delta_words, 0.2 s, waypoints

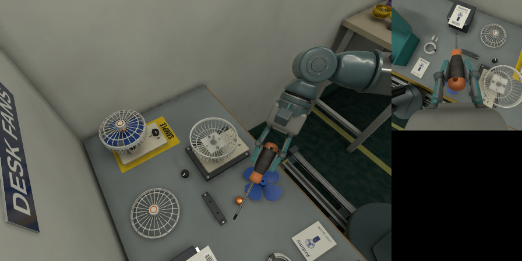R 142 484 250, -37 75 -55, -84 -1 54, 32. Base. Camera 1518, -3 82 57, 100 4 0

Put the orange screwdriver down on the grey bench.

R right 32 down 51 near 38 tipnear 12 cw 10 tipleft 9 close 32 B500500500
